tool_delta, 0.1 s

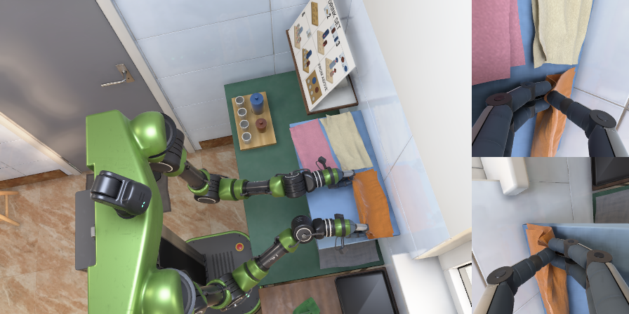R 258 1446 309, 74 67 4, -67 74 -2, 0, tips 0 -3 141, 12 6 145, -12 6 144. L 234 1448 505, 72 67 17, 65 -74 16, 0, tips 0 4 141, 12 -8 144, -12 -7 144. Base. Camera 1825, -12 91 39, 99 13 0

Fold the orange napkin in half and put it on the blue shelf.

R500500499501501499500t500504498i500494497m500494498 L500501499t500495499i500506498m500506498 B500500500
